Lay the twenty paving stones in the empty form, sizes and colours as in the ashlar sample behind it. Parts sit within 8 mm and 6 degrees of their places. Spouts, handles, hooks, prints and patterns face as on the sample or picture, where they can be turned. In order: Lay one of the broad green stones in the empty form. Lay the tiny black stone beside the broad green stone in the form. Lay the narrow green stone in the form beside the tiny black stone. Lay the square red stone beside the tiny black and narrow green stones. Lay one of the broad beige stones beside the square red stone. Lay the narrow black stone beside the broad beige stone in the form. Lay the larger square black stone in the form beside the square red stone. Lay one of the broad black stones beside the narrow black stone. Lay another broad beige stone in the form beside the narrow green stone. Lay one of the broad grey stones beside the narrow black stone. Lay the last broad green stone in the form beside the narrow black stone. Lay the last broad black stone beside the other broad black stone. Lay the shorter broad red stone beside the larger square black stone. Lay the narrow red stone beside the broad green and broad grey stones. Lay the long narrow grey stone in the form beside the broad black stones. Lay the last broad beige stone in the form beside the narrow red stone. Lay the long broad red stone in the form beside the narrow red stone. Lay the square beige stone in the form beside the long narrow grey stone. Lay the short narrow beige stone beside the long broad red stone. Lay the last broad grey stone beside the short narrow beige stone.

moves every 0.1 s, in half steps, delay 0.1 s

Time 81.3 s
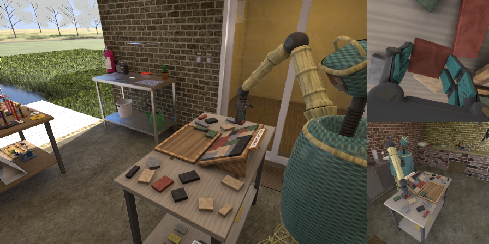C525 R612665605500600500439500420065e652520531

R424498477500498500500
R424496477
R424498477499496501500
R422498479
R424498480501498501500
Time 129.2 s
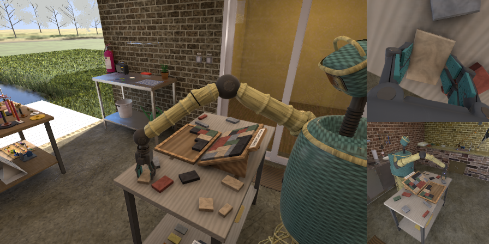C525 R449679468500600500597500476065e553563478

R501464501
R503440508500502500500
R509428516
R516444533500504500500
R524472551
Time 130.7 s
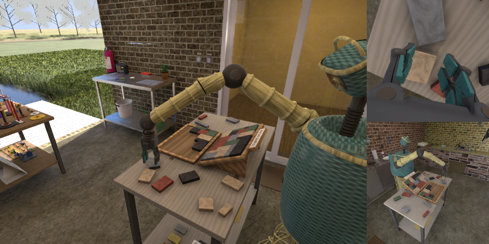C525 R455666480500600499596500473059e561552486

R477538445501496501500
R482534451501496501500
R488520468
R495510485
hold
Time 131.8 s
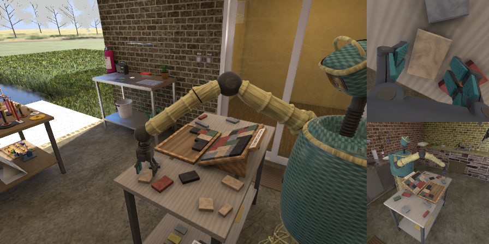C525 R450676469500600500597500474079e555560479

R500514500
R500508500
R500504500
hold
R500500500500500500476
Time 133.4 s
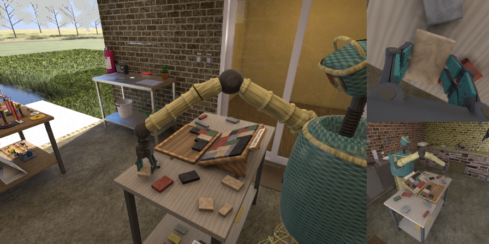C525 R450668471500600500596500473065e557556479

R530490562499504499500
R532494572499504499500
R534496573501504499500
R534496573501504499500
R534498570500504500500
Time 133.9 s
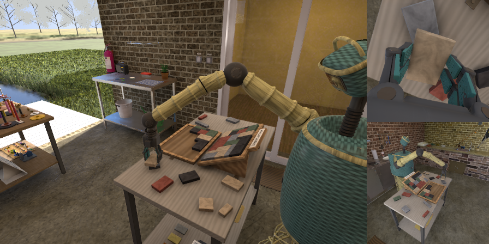C525 R458665488500600500595500469065e564550489

R535498572500504500500
R537498573500506500500
R534496570
R534496570500504500500
R535498572501504499500
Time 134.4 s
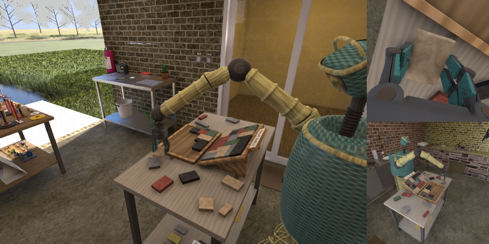C525 R467665508500600499594500465065e571547501

R534496573501504499500
R532496572500504500500
R534496573500506500500
R534498570
R534498570501504501500
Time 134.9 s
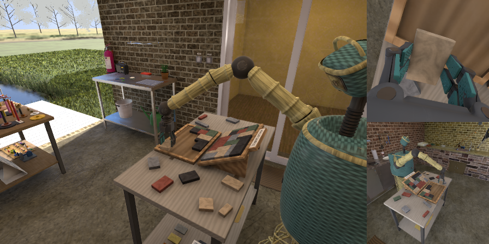C525 R476665528500600499592500461065e579547512

R534498570501506501500
R534496570
R535496572501504499500
R535498572501504499500
R534498570500504500500
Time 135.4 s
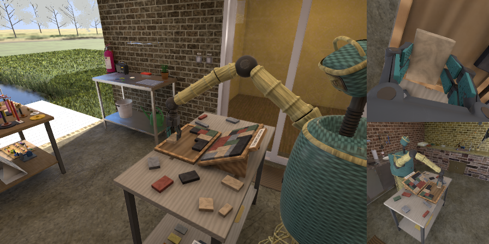C525 R486665548500600500590500457065e586547521

R534496573500506500500
R534496573
R534498570500504500500
R534498570500504500500
R535496572500504500500
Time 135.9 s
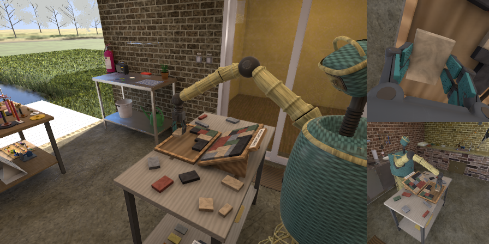C525 R495665568500600500589500454065e593550531

R534496570500506500500
R534498570
R534500570503504500500
R534502570503504500500
R534506570500506500500
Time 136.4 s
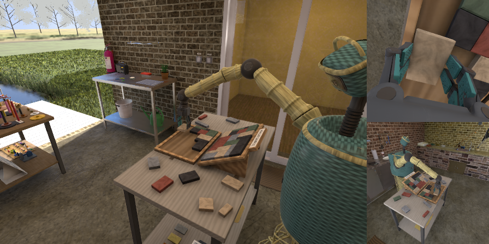C525 R504665588500600500587500450065e600554539

R531510565e520530531
R526514552500504500500e516528527
R518510537
R510502522503502500500
hold
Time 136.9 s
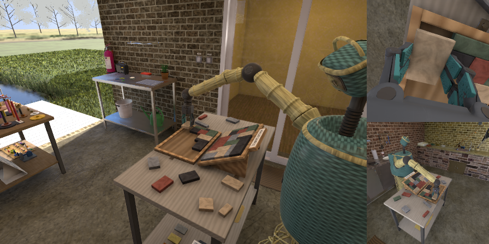C525 R511669605500600499585500447065e604561546

hold
hold
hold
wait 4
R500502497
R500508497
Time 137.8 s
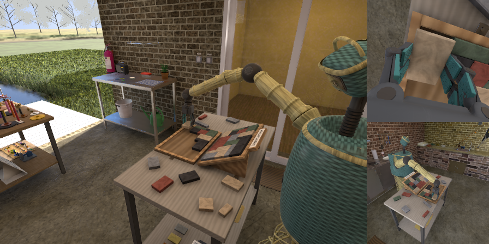C525 R512669606500600500584500446065e604561546

R499512499
R501514499
R505512497
R510508495
R508504497
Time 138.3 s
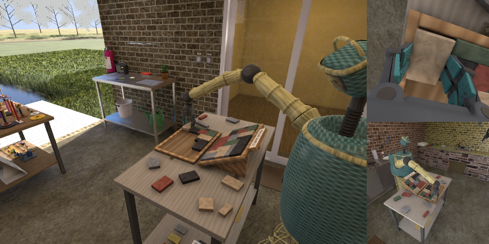C525 R512673605500600500584500446065e603563547

R506504500
R501502501
R499502501500500500510
hold
hold
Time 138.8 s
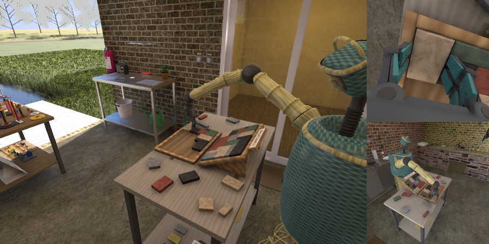C525 R513675606500600500584500446075e604563547

hold
hold
R500498497500500500493
R500498497
hold
hold
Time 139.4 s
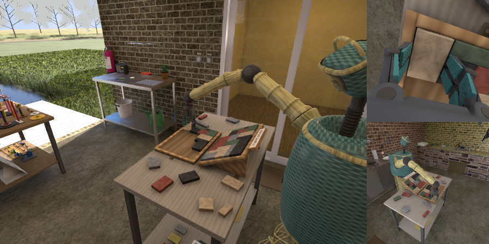C525 R513675605500600500584500446068e604563547

hold
hold
R500500500
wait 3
R500490500
R500482500500502500511
R507472501500508500500
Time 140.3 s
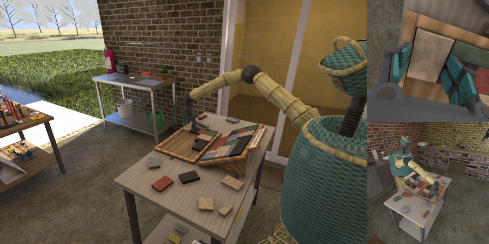C525 R513674606500600500584500446068e604563547

R517468505500514500500
R535476512500524500500
R551488518500532500500
R564496522500536500500
R571498526500538500500
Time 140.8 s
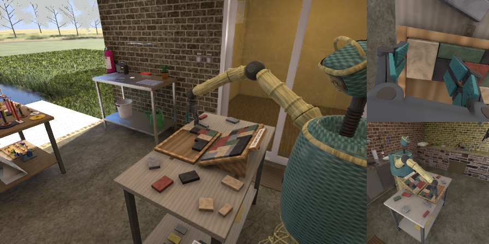C525 R520668608500600500573500432079e609557547

R575498527499538499500
R572498527499536499500
R572500527500536500500
R574500528500536500500
R572498527500536500500
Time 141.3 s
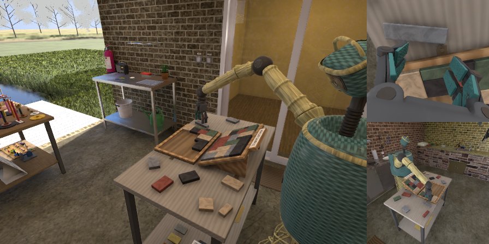C525 R540668616499600500545500411079e620551548

R572498527501538499500
R574500526500538497500
R572498527499536499500
R572498527500536500500
R572498527501536499500
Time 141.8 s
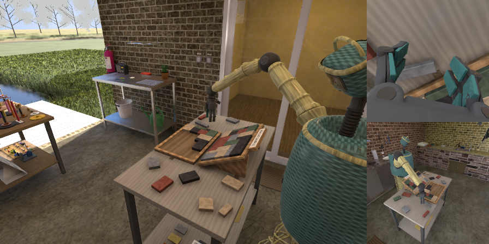C525 R560668624499600499511499401079e629547549

R574498526501538499500
R571498526500538500500
R572498527500536500500
R572500527499536499500
R572500527500536497500
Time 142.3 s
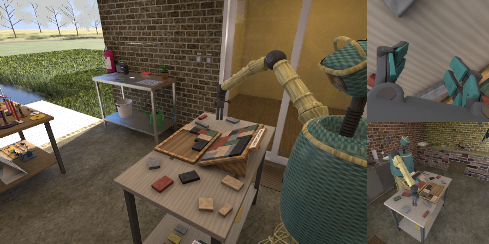C525 R580668632499600500475500403079e638544550

R572500527501536499500
R574506526500536500500
R571514526500538500500
R564520525501538499500
R552520520501534499500
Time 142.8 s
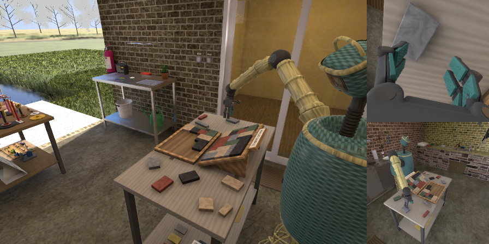C525 R600670640499600500443499418079e644544551

R539514513500526500500
R526508507500518500500
hold
R501500499501502499500
hold
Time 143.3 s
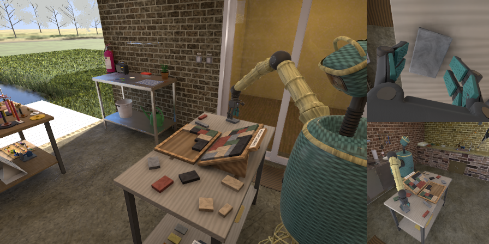C525 R610674644499600500427499432079e646545553

hold
R500508497
R500516497
R500520497
R500520497
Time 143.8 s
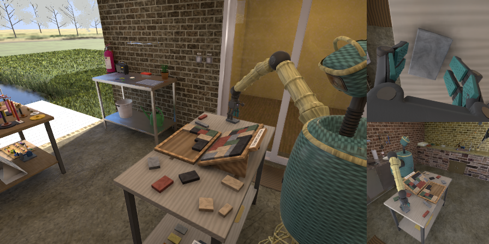C525 R610676644500600500426500432079e645546553

R500514497
R500506500
hold
hold
R500500497499500499476
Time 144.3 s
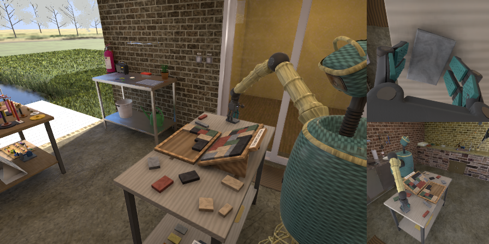C525 R610680644500600500427500432079e644548554

hold
R499498499500500500500
hold
hold
hold
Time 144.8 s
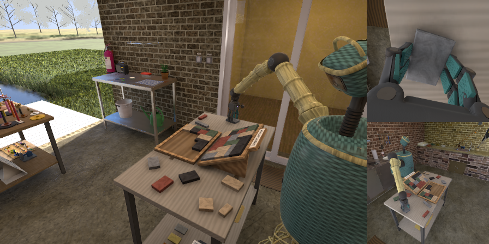C525 R610680644500600500427500432065e644548555

hold
hold
R500496497
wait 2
R499478499
R497460497
R493438493500504500500
R484426485500510500500
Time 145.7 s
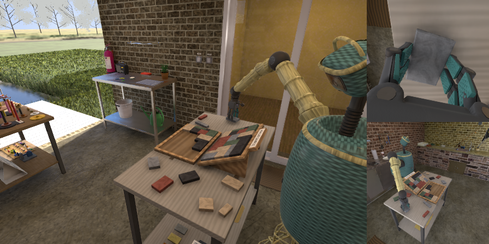C525 R610675643500600500426500432065e645546553

R469440475500516500500
R457468464500522500500
R445488456500524500500
R438496453500524500500e452480470
R436496448500524500500e449484470
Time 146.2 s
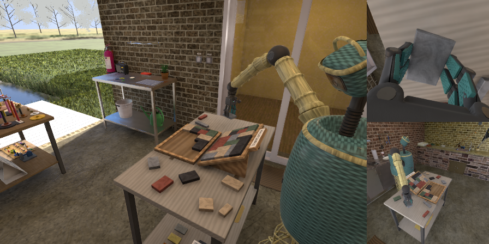C525 R599665635499600500415500447065e638537545

R435496447500524500500e446484468
R436496448500524500500e444486466
R436496448500524500500e446488465
R438496450500526500500
R438494450500526500500
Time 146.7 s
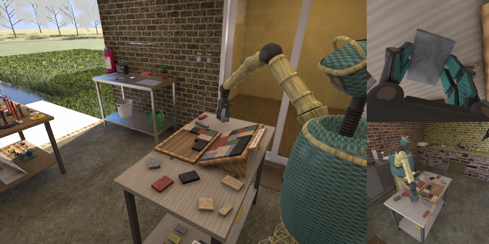C525 R581665621500600500405500469065e623533535

R436494448500524500500
R435496447500524500500
R435496450500524500500
R435496450499524501500
R438496450499524501500
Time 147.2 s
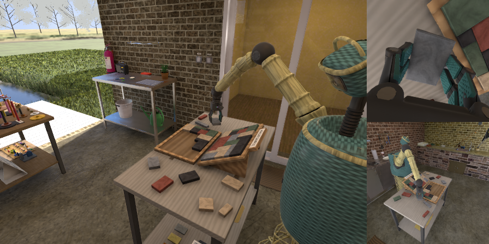C525 R564665607500600500400500492065e607531524

R439498448500524500500
R438498450500524500500
R435496450500524500500
R435496450500524500500
R438496450500524500500
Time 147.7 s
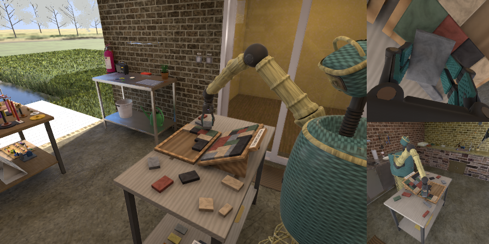C525 R546665593500600500401500516065e593532511

R438496450500524500500
R436498448500524500500
R436504448500524500500
R436508451500526500500
R444510458500526500500
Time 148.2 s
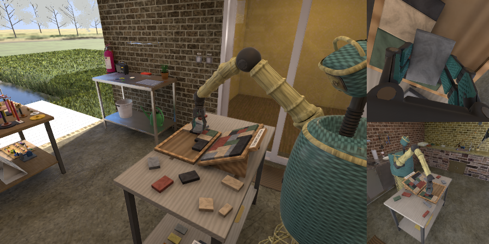C525 R529666579500600500408500538065e580535498

R453512463499524501500
R467510474499518501500
R481504483500510500500
R492500491500506500500
hold
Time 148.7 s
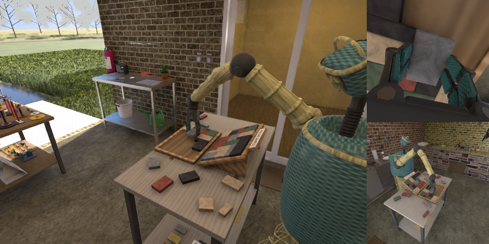C525 R519669571500600500416500554065e572540490

hold
hold
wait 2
R500498500
hold
hold
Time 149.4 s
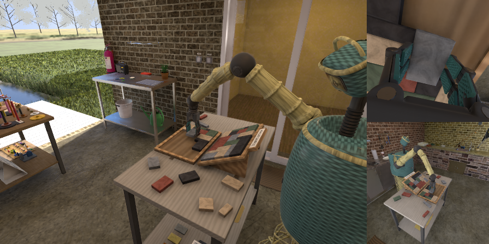C525 R519669571500600500416500554065e572540489

hold
R501502499
R500510500
R500514500
R501514499
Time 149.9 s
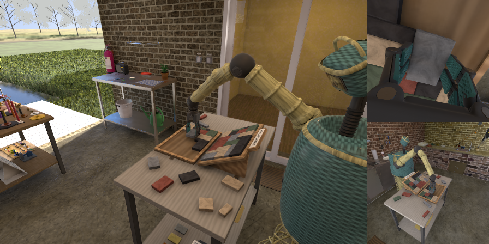C525 R519671571500600500416500554065e571541490

R508512500
R513510501
R511506502
R504504501
R501502499
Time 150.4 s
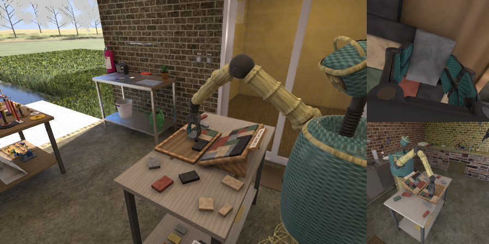C525 R521674572500600500416500554065e571542492

R499502499500500500510
R499500499500500500503
hold
hold
hold
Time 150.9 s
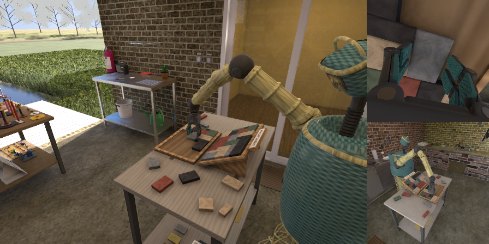C525 R521675572500600500416500554068e571542492

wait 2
R501492499
R503482500500500500511
R510472504
R522468512500504500500
R545476524500506500500
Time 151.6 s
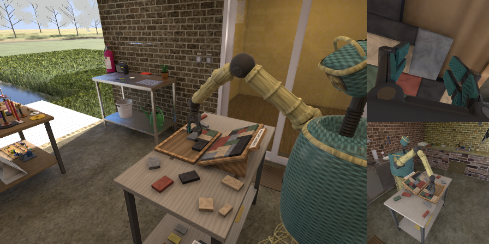C525 R522671572500600500416500554079e572540491

R566490535500508500500
R584496541500510500500
R593498543500510500500
R600498541500510500500
R603500538500510500500
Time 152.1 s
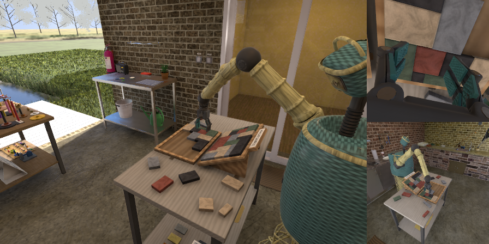C525 R540668581500600500421500561079e581534497

R603500535501508499500
R602500532501508499500
R604498528500510500500
R606498525500510500500
R606498522500510497500e539484522
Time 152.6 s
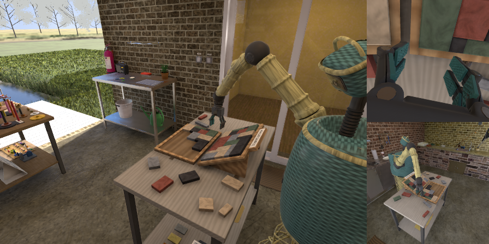C525 R569668591499600500426499568079e594528507

R606498519500510497500e538486521
R606500514501508499500
R607500512500508500500
R610500509500510500500
R608500505500510497500
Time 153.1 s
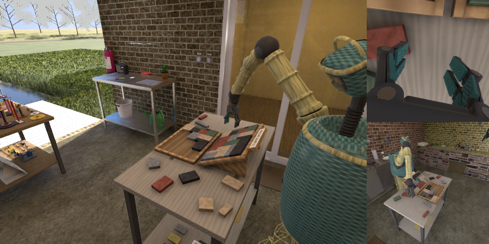C525 R598668597499600500432499574079e608523514

R606498501500510497500
R607500497501510499500
R609506495500508500500
R606514493500510500500
R594520490500510497500
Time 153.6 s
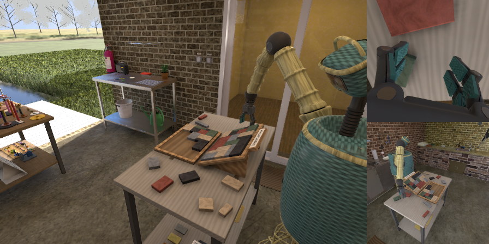C525 R628669597499600500439499580079e625519520

R582520490500508497500
R556514491500506500500
R534508495500506500500
R515504498
hold
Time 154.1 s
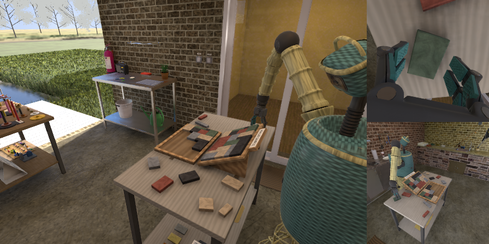C525 R647674596499600500445499584079e636519525

hold
hold
R499508499
R497516500
R499522501
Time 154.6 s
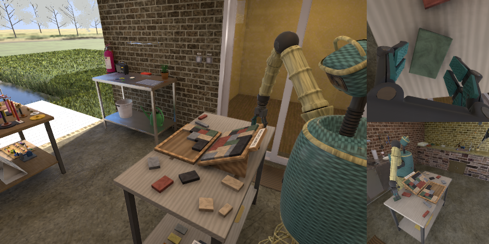C525 R648675596499600500446500584079e636519526

R500520500
R500514500
R499506499
R499502499
hold
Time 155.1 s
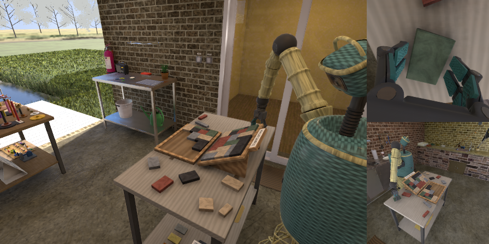C525 R648679596500600500446500584079e636522529

R500500500500500500476
hold
R500498497
hold
hold
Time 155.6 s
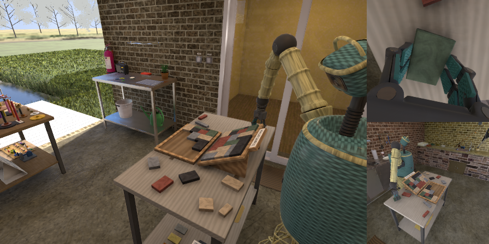C525 R648680596500600500446500584065e636522529

hold
R499488499
R497474500501498499500
R490450499501492499500
R476430497500486500500
R453420496500476500500
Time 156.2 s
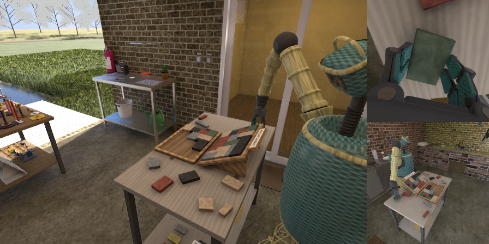C525 R646673596500600500442500582065e635519525

R430422497500468500500
R412438496500464500500
R402456496500462500500
R400476491500462500500
R399490487499462501500
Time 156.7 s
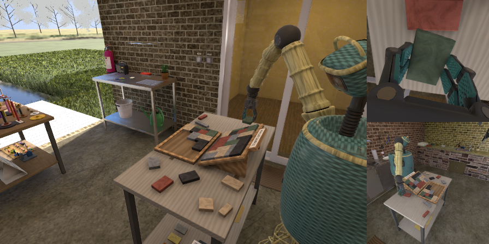C525 R624656595500600500420500559065e629512512

R400496486499462501500
R399498485501462501500
R398498482501462501500
R400498477499462501500
R401498476499464501500
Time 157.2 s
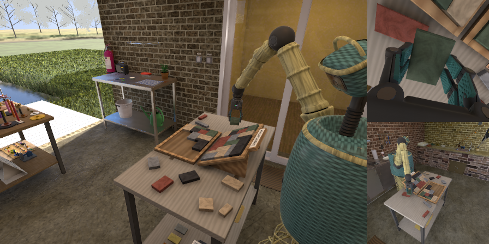C525 R597656590500600500404500527065e621513508

R402496474501464501500
R402496472501462501500
R403496470499462501500
R405498466499462501500
R405498466501464501500
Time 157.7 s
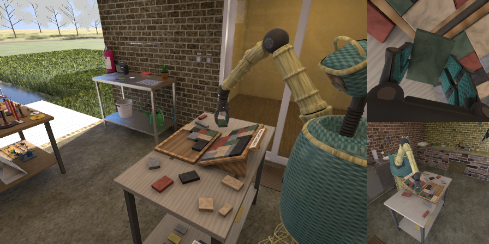C525 R570656582500600500400500491065e613515506

R406496461500464500500
R406496459499462501500
R408498458499462501500
R411498458501464501500
R411500453501464501500
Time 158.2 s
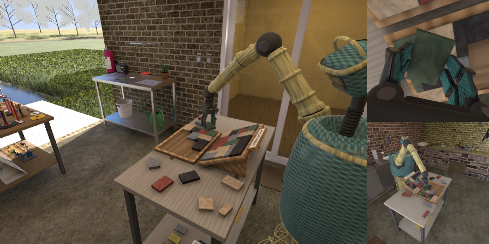C525 R544656571500600500410500456065e604519503

R411502450499462501500
R412514451499462501500
R416530449500462500500
R424544451500464500500
R434546457500464503500
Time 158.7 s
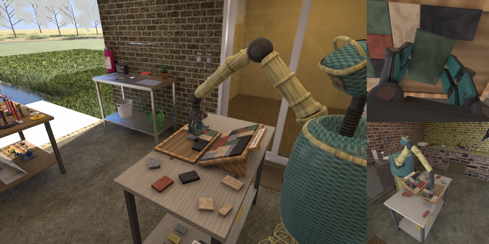C525 R520661557501600500431501427065e594525501

R454536470500472503500
R475520483499482501500
R490508491
R498500496500498500500
hold
